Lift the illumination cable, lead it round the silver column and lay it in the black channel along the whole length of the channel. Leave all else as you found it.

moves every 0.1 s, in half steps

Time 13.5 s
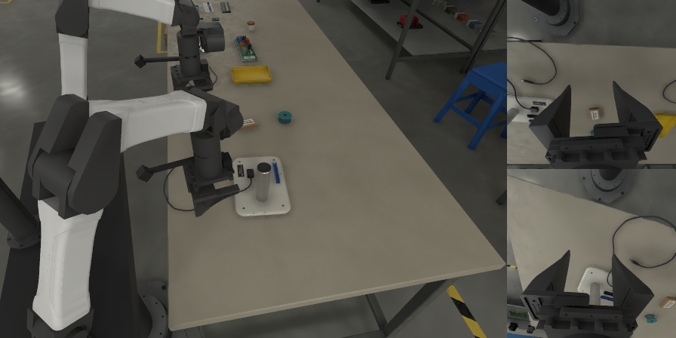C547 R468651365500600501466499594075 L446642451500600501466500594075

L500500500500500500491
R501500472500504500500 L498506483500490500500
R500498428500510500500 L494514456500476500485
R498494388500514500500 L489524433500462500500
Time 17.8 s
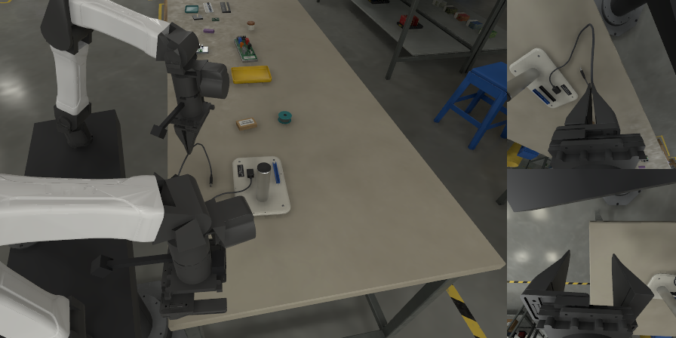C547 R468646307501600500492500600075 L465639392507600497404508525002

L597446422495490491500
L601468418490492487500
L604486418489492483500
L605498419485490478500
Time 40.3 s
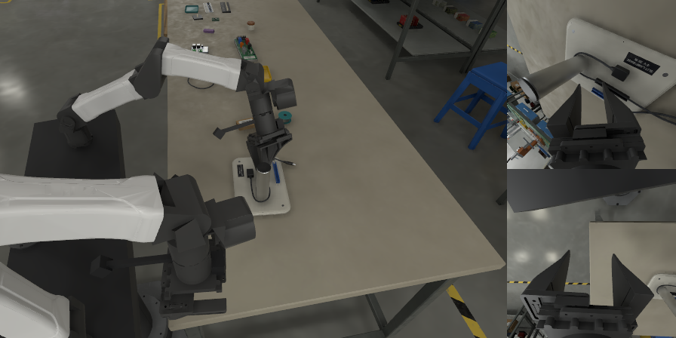C547 R468647307501600500492500600075 L509657401530585457459553575049

L460418615534494504500
L455432623532494505519
L452446626534494504500
L453462619534496504500
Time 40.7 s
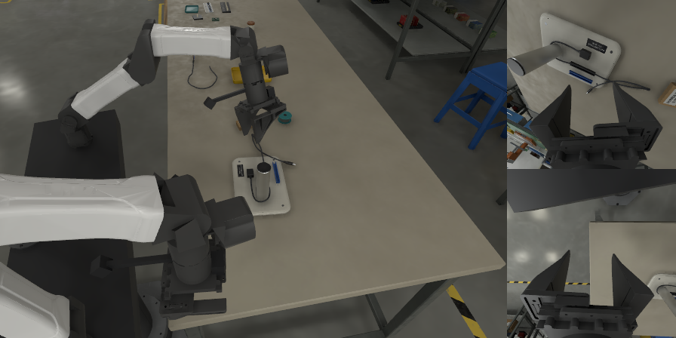C547 R468647307501600500492500600075 L502647422529592475455536582074

L465476583524498502500
hold
hold
hold
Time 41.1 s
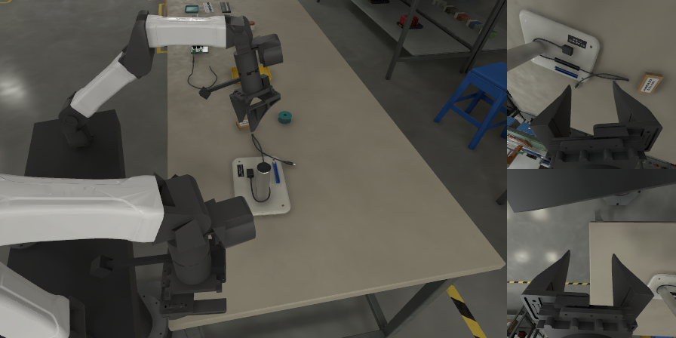C547 R468647307501600500492500600075 L499645430529594482455529584074

L497496506
hold
hold
hold
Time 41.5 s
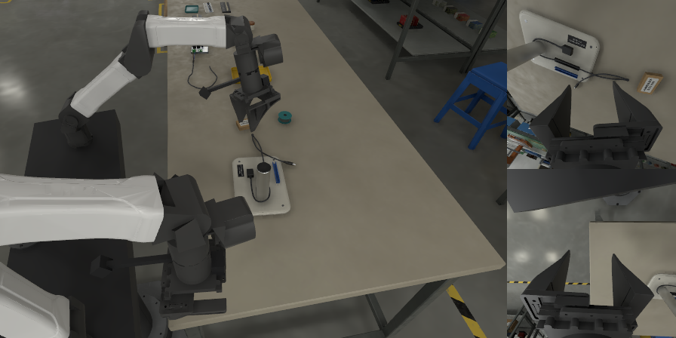C547 R468647307501600500492500600075 L499645430529594482455529584074

hold
hold
hold
hold
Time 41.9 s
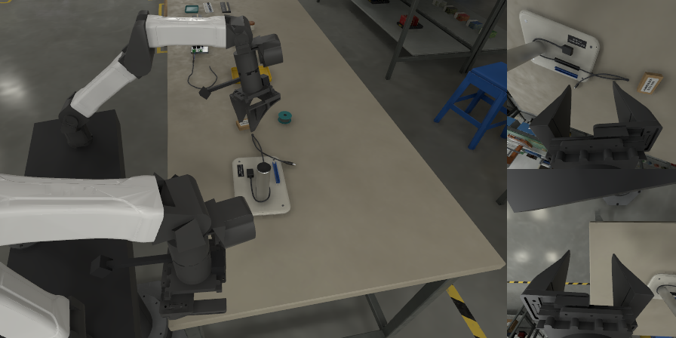C547 R468647307501600500492500600075 L499645430529594482455529584074

done
